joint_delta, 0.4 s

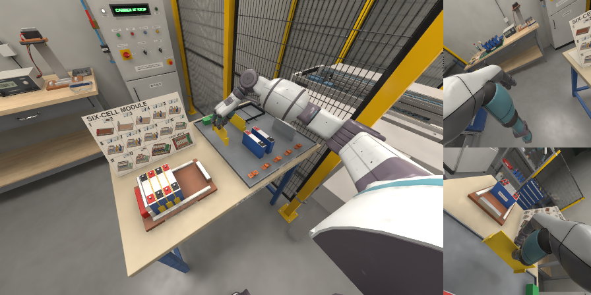R joints 67 55 -40 89 105 -76 -79, 722 -324 142, 25 12 -96, -9 99 10, 0, tips 22 48 153, 30 68 154, 6 66 155. L joints 61 120 -41 135 77 -53 57, 456 519 329, 1 0 -100, -94 -34 0, 119, tips 21 13 152, 30 -130 154, 6 -130 154. Torso joints 506. Base. Head -28 46. Camera 169 -38 617, 61 -33 -72, -47 -88 0

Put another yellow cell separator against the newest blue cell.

R466510499621488554596501t501511496i500494498m500496498 L499499499500498500501500t500500500 T501 B500500500
